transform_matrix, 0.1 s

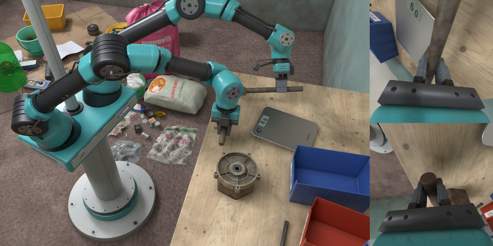R 668 101 74, 5 -13 -99, 95 31 1, 24. L 777 399 78, 35 -54 -76, -29 71 -64, 21. Camera 966 -640 1016, -35 56 -75, 86 50 -3
right matrix: -0.304 0.951 0.052 0.668 0.943 0.308 -0.129 0.101 -0.139 0.010 -0.990 0.074; gripper: 0.024
left matrix: -0.892 -0.285 0.351 0.777 -0.442 0.714 -0.543 0.399 -0.095 -0.639 -0.763 0.078; gripper: 0.021

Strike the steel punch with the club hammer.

right matrix: -0.295 0.954 0.054 0.667 0.949 0.299 -0.098 0.101 -0.110 0.022 -0.994 0.081; gripper: 0.000
left matrix: -0.887 -0.331 0.322 0.775 -0.461 0.677 -0.574 0.393 -0.028 -0.657 -0.753 0.081; gripper: 0.000
